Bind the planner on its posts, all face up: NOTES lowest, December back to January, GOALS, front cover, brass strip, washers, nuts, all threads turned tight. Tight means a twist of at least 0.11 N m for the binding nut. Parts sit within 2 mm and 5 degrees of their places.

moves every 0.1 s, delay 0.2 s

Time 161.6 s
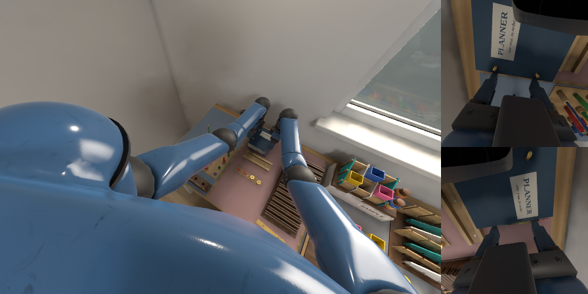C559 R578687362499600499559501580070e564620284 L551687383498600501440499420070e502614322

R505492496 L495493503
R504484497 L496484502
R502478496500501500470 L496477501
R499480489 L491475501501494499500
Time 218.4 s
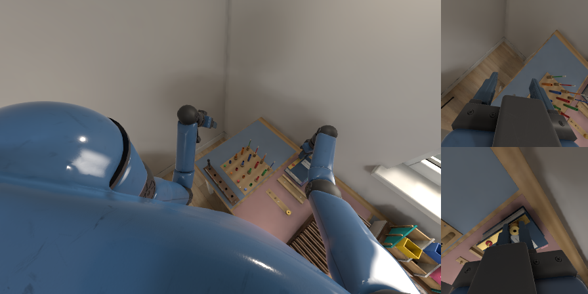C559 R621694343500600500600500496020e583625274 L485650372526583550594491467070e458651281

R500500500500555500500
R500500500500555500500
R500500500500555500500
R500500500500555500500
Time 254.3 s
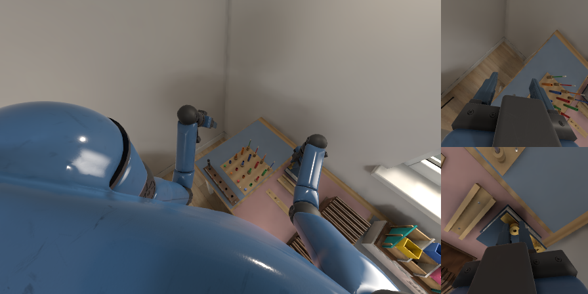C559 R605694331500600500502500600020e571640259 L485650372526583550594491467070e458651281

R500500500500559501500
R500500500500559501500
R500500500500559500500
R500500500500559500500
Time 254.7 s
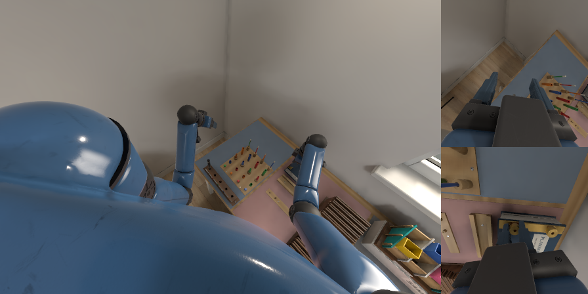C559 R605694331500600500577500564020e571640259 L485650372526583550594491467070e458651281

R500500500500559500500
R500500500500559500500
R500500500500559500500
R500500500500558500500
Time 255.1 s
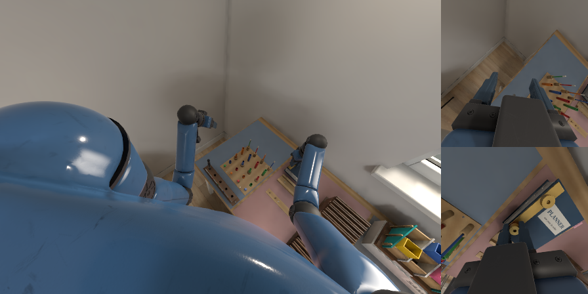C559 R604694331500600500598500480020e571640259 L485650372526583550594491467070e458651281

R500500500500558500500
R500500500500559500500
R500500500500560500500
R500500500500559500500
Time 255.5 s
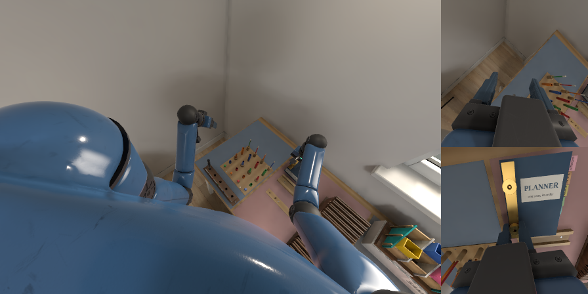C559 R604694331500600500547500412020e571640259 L485650372526583550594491467070e458651281

R500500500500559500500
R500500500500559500500
R500500500500559500500
R500500500500559500500
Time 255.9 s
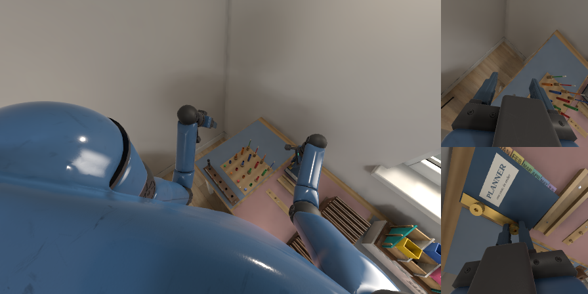C559 R604694331500600500460500409020e571640259 L485650372526583550594491467070e458651281

R500500500500559500500
R500500500500559500500
R500500500500554500500
R500500500500534500500
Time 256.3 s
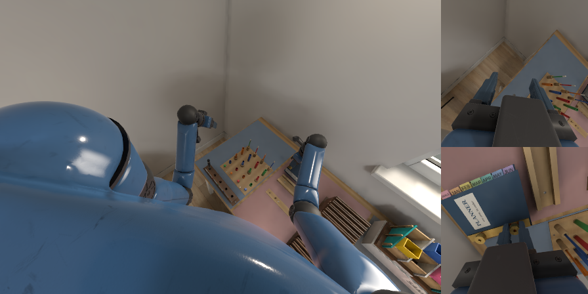C559 R604694331500600500403500474020e571640259 L485650372526583550594491467070e458651281

hold
hold
R500500500500500500500
hold
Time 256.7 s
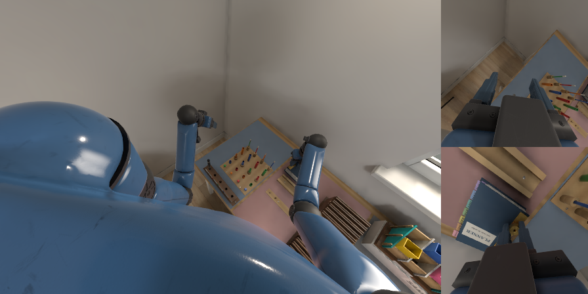C559 R604694331500600500401500515020e571640259 L485650372526583550594491467070e458651281

R500500500500500500510
hold
hold
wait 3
R500499499500496500500
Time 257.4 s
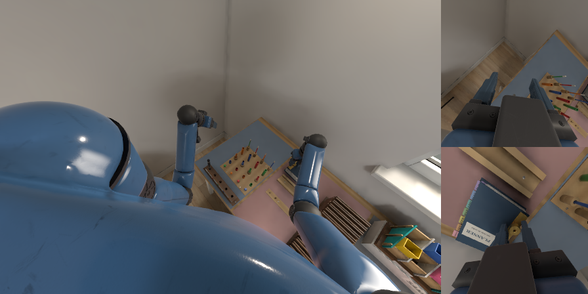C559 R604694331500600500401500515030e571640259 L485650372526583550594491467070e458651281

R500499499500475500500
R500500500500453500500
R500500500500443500500
R500500500500442500500
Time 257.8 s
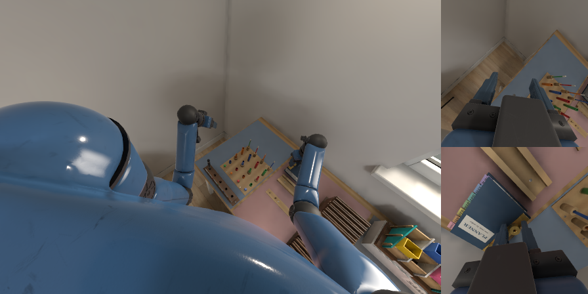C559 R605694331500600500405500468030e571640259 L485650372526583550594491467070e458651281

R500500500500442500500
R500500500500441500500
R500499500500441500500
R500499500500441500500
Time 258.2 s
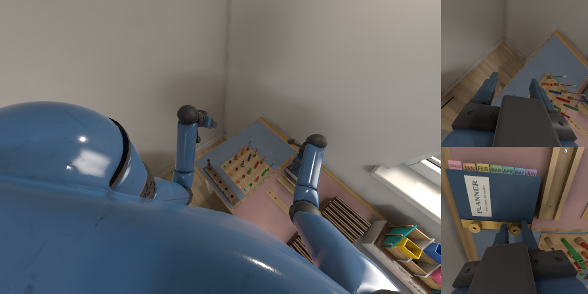C559 R605694331500600500455500411030e571640259 L485650372526583550594491467070e458651281

R499500499500441500500
R499500499500441500500
R500500500500441500500
R500500500500441500500
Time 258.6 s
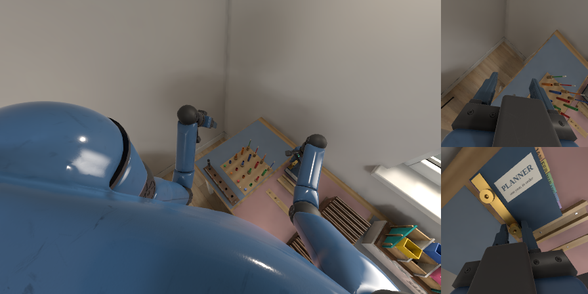C559 R604694331500600500542500409030e571640258 L485650372526583550594491467070e458651281

R500500500500442500500
R500500500500442500500
R500500500500441500500
R500499500500441500500
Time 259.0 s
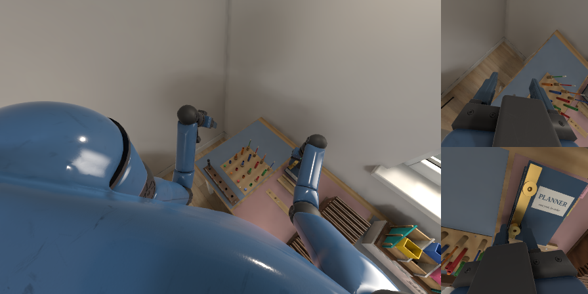C559 R604694331500600500597500475030e571640258 L485650372526583550594491467070e458651281

R500499500500441500500
R500500500500441499500
R500500499500441499500
R500499499500441500500
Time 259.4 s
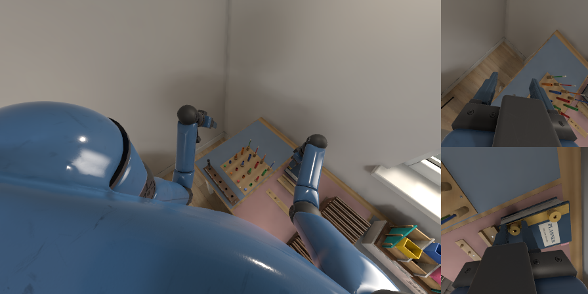C559 R604694331500600500580500561030e571640259 L485650372526583550594491467070e458651281

R500499500500442500500
R500500500500446500481
R500500500500466500500
R500500500500488500500
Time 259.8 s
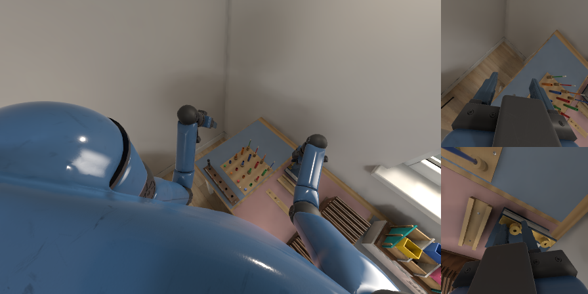C559 R604694331500600500505500600030e571640259 L485650372526583550594491467070e458651281

hold
hold
hold
R500499500500504500500
